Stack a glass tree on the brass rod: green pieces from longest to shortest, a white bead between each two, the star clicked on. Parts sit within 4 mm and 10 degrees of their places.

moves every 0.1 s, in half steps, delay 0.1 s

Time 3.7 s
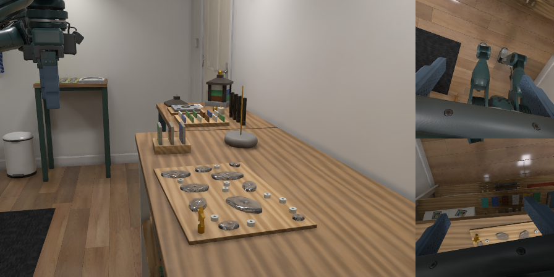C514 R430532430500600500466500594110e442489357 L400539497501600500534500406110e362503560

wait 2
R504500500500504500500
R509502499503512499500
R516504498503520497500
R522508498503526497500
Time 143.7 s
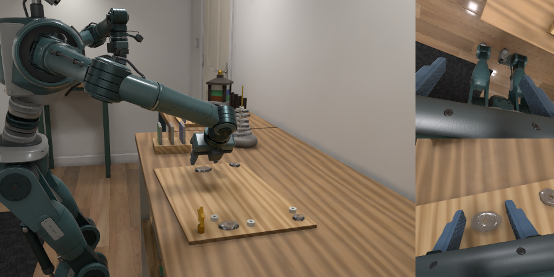C514 R499590525477570567595500532060e448525458 L417539632501600500539500408110e376503693

hold
hold
R499506502
R497514501
R497518501
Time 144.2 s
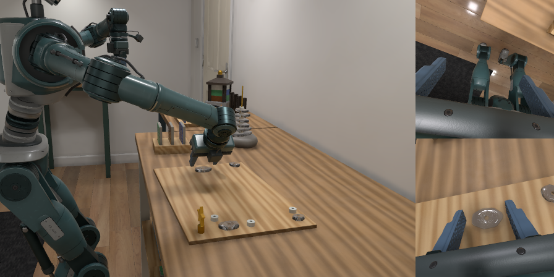C514 R499591524477571567595500531060e448525458 L417539632501600500539500408110e376503693

R500518500
R500512500
R500508500
hold
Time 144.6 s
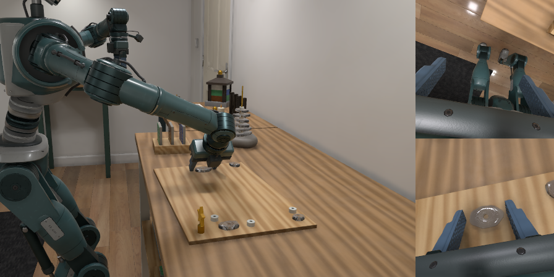C514 R499594524477570567595500531059e448526458 L417539632501600500539500408110e376503693

R500504500498500499500
R500504500498500499478
hold
hold
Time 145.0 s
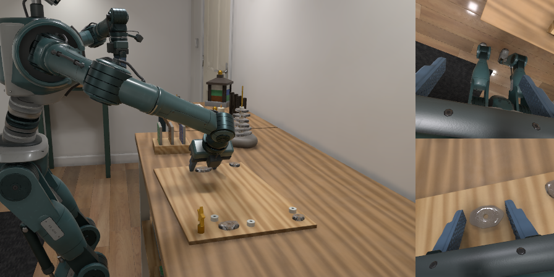C514 R499594524478571567595499531058e448526458 L417539632501600500539500408110e376503693

hold
hold
hold
R499494502
R499480502
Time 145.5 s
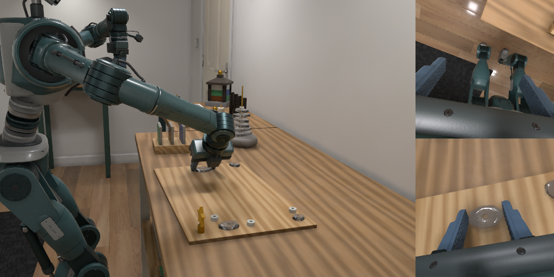C514 R499594524478571567595500531051e448526458 L417539632501600500539500408110e376503693

R504456510500504500500
R509440521500510500500
R518438542500520500500
R526442560502530501500e501482498
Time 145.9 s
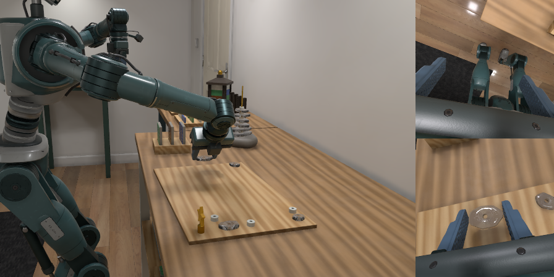C514 R500585527482571568597500526051e447524457 L417539632501600500539500408110e376503693

R529444572502534501500e510480506
R532442575500538500500e512484509
R534444576500538500500
R534444578501538498500
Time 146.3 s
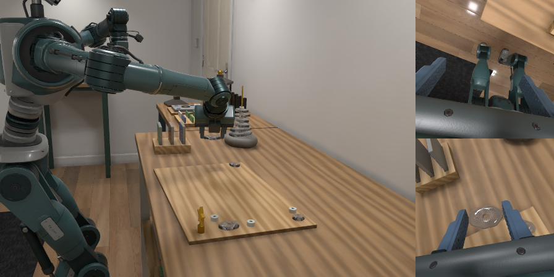C514 R506573543499571570600500500051e448520458 L417539632501600500539500408110e376503693

R532444575500538500500
R532442575500540500500
R533444573500540500500
R532444575502538501500
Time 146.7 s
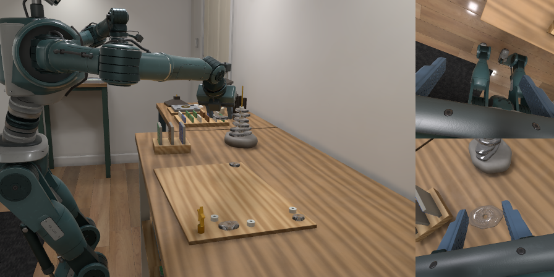C514 R514560559519571568596500473051e454517463 L417539632501600500539500408110e376503693

R532444575502538501500
R531444573500540500500
R531444573500540500500e539460569
R534446576500540500500e537458579
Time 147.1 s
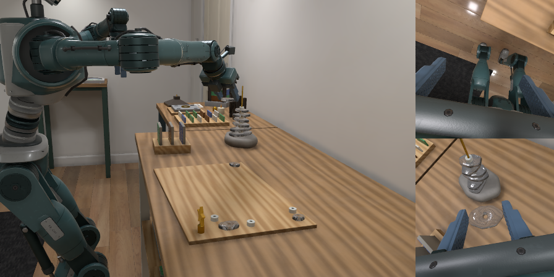C514 R520548575538571560585500447051e462511474 L417539632501600500539500408110e376503693

R537452579500538500500e536460594
R537460586500538500500
R538472588501534498500
R536490588501530498500
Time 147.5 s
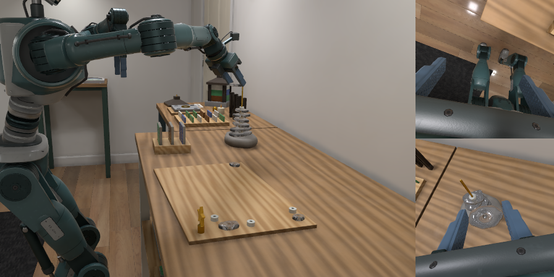C514 R528539592552571547567500426051e470503494 L417539632501600500539500408110e376503693

R531502575500522500500
R524510559500514500500
R518512537
R510512523
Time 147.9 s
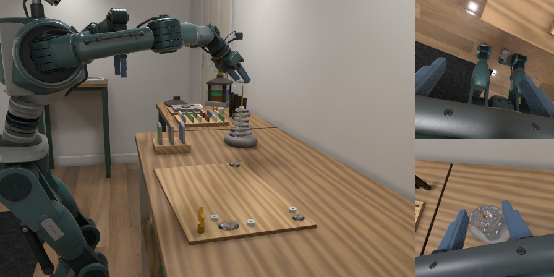C514 R534539607559571539556500417051e473501515 L417539632501600500539500408110e376503693

R504508510500502500500
hold
hold
hold
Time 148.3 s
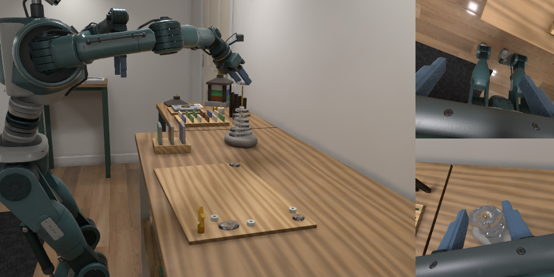C514 R535540609559571539555500416051e473502519 L417539632501600500539500408110e376503693

R501502503
R503504503
R503508503
R502510501
R500516500
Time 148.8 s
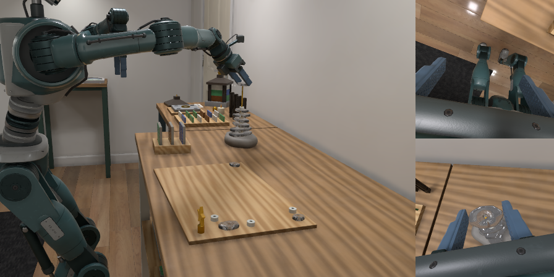C514 R536541610559571539555500417051e473503520 L417539632501600500539500408110e376503693

R498526499
R500550500
R500566500
R500568500
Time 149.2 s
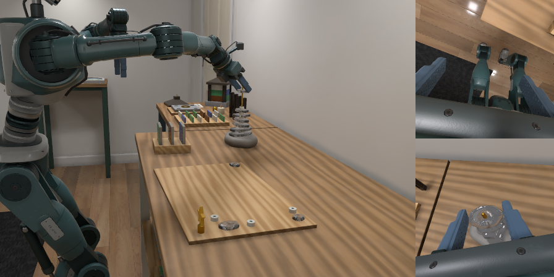C514 R536549610559571538555500416051e473506520 L417539632501600500539500408110e376503693

R500560500e500520500
R500542500
R500524500
R498510499
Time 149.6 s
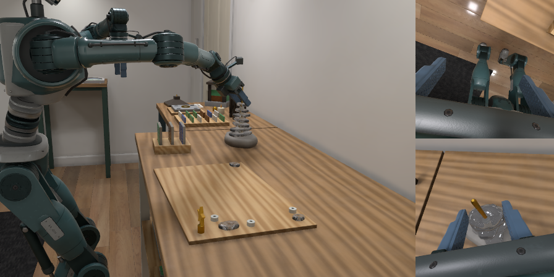C514 R536560610559571539555500417051e474511521 L417539632501600500539500408110e376503693

hold
R501502498
hold
hold
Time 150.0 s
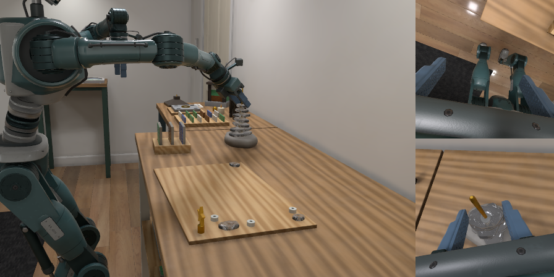C514 R536561610559571539555500417051e474511521 L417539632501600500539500408110e376503693

R500502500
R500502500500500500510
R500500500500500500509
hold
hold
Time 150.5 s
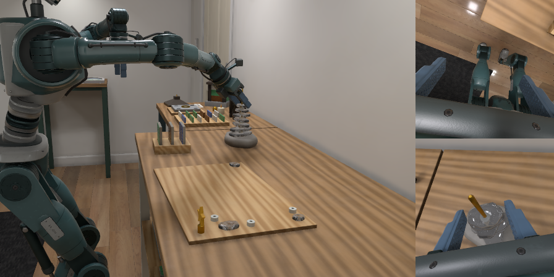C514 R536561610559571539555500417060e474512520 L417539632501600500539500408110e376503693

R498494499
R493486497
R483480484
R470478467500502500500
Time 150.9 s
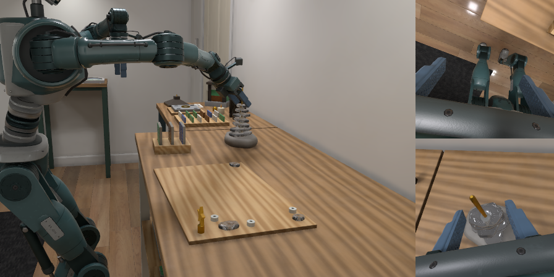C514 R535560610559571539555500417060e474511520 L417539632501600500539500408110e376503693

R474488442500508500466
R488502418500516500500
R503516400499522502500
R515522392499526502500e488502426
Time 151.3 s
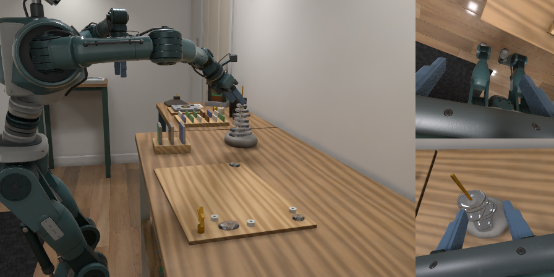C514 R530557598562570535550500413048e473509508 L417539632501600500539500408110e376503693

R519524387500528500500e487504435
R519524387500528500500e484508433
R519524387500528500500e482512437
R519524387500528500500e479508440
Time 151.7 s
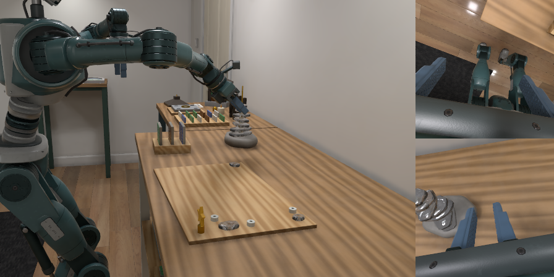C514 R534562574567571522532500405026e470510493 L417539632501600500539500408110e376503693

R519524387500528500500
R519524387499528502500
R519524387497528501500
R519524387498528499500
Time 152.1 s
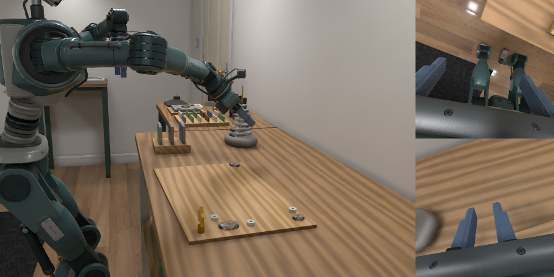C514 R538567550570571508511500401026e466512480 L417539632501600500539500408110e376503693

R518522389500528500500e474502457
R517524388500528500500
R517522388500528500500
R517526388500526500500
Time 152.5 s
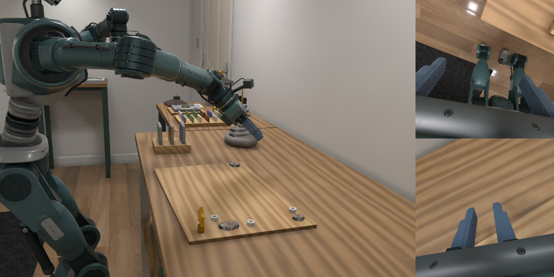C514 R542572525570571493491500400026e460514471 L417539632501600500539500408110e376503693

R517522386500528500500
R517524386498528499500
R517522388498528499500e487504484
R515524387500528500500e490500487
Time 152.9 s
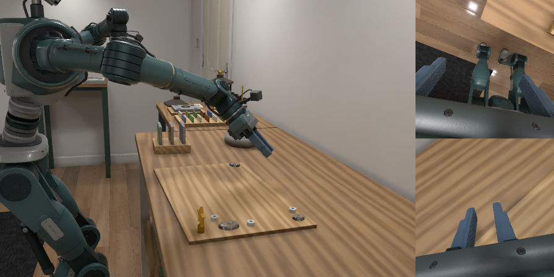C514 R545577501568571479471500404026e455517464 L417539632501600500539500408110e376503693

R517522388500528500500
R515522387500528500500
R514524394500524500500
R512524404498520499500
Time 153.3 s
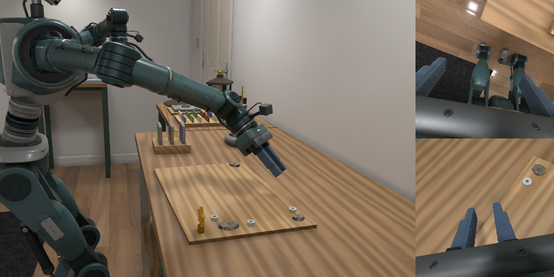C514 R549583477562571466451500413026e453517462 L417539632501600500539500408110e376503693

R510524420498514499500
R510524431500508500500
R509522445
R506516464
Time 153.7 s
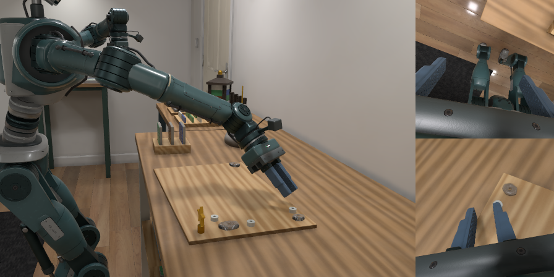C514 R551588459557571459442500419026e453520462 L417539632501600500539500408110e376503693

R502510479
hold
hold
R500500500
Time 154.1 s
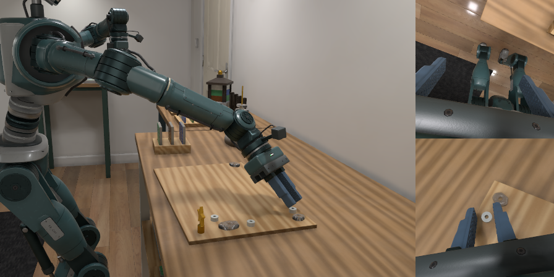C514 R552590453557571459442500419026e453521462 L417539632501600500539500408110e376503693

hold
R500504500
R500510500
R500516500
R500518500
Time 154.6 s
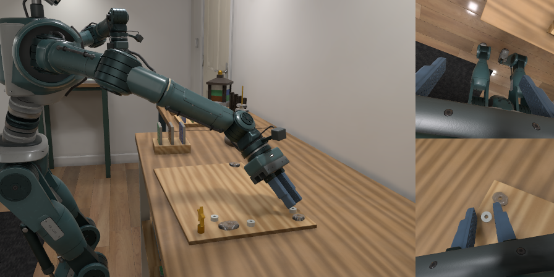C514 R552592453557571459442500419026e453522463 L417539632501600500539500408110e376503693

R500514500
R502510501
R500506500
hold
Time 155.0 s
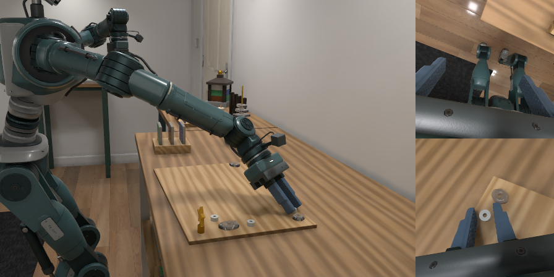C514 R552594453557571459442500419026e454523464 L417539632501600500539500408110e376503693

hold
R500502500500500500474
hold
hold
hold
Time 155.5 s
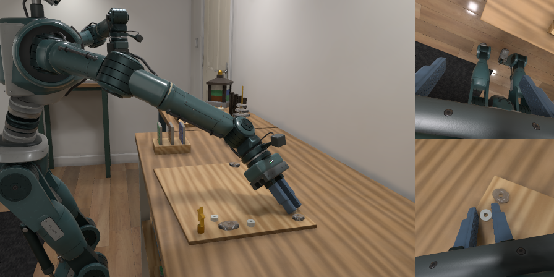C514 R552594454558570459442500419016e454523464 L417539632501600500539500408110e376503693

hold
hold
R499492497
R500480500
